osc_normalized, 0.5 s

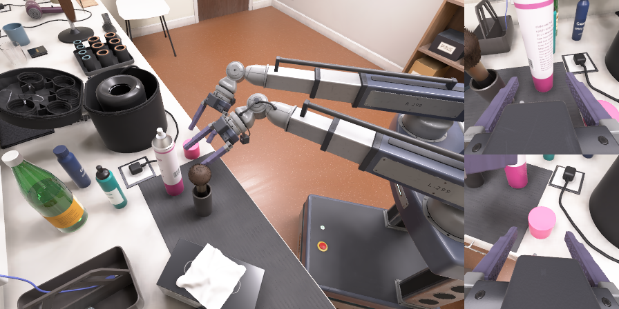R 785 0 831, 37 65 -67, 87 -49 0, 80. L 754 147 886, 66 61 -44, 67 -74 0, 80. Camera 548 601 1474, 13 -63 -76, -97 -23 2

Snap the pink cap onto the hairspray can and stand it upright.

[0.123, 0.227, -0.216, -0.308, 0.175, -0.001, -1.00, 0.306, 0.295, 0.003, 0.012, -0.007, 0.099, -1.00]
